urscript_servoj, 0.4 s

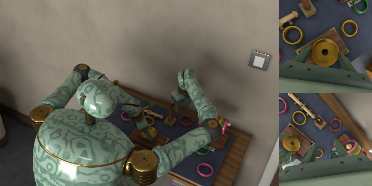R joints 107 33 -82 82 -127 113 -44, 597 -173 1041, 16 8 -98, 83 -55 9, 56. L joints 110 12 -106 110 -127 70 41, 454 -64 931, 30 -30 -90, -71 -71 0, 87. Torso joints 271. Base. Camera -607 -587 2085, 70 38 -61, 50 -86 3
servoj([1.8647, 0.5722, -1.4379, 1.4352, -2.2239, 1.9704, -0.7691]) # right
rq_move(125) # right
servoj([1.9244, 0.2092, -1.8416, 1.9233, -2.2234, 1.2219, 0.7185]) # left
rq_move(53) # left
set_torso([0.271])
set_base([0.000, 0.000, 0.0000])

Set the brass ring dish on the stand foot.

servoj([1.9642, 0.2160, -1.6207, 0.9075, -2.0906, 2.0505, -1.4901]) # right
servoj([1.9161, 0.2062, -1.8456, 1.9181, -2.2304, 1.2176, 0.7208]) # left
rq_move(60) # left
set_base([0.000, 0.000, -0.0002])
